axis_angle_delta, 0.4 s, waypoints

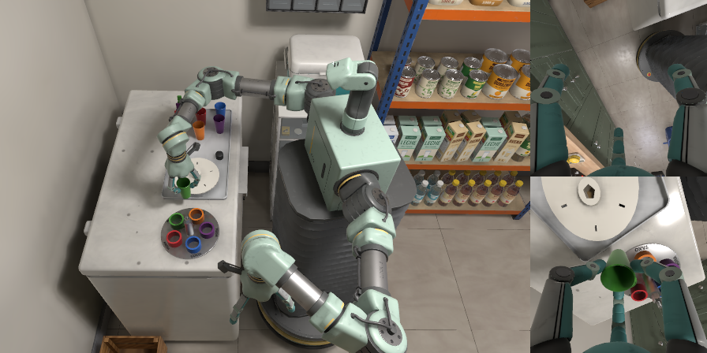R 520 -144 128, -1 -1 -100, -24 97 0, 40, tips 0 -29 146, 24 13 146, -24 14 146. L 359 362 289, 0 0 -100, 0 -100 0, 142, tips 0 82 147, 71 -41 147, -71 -41 147. Base. Camera 455 731 1275, -15 -59 -79, -98 21 3

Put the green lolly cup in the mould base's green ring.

right position: 4.3 7.7 -0.2; rotation: 0.24 -0.97 0.02 0.6; gripper: 2.5; thumb: 0.0 0.8 -0.3; index: -1.0 -0.5 -0.4; middle: 1.0 -0.6 -0.4
left position: 0.0 0.1 0.0
base: 0.0 0.0 0.0
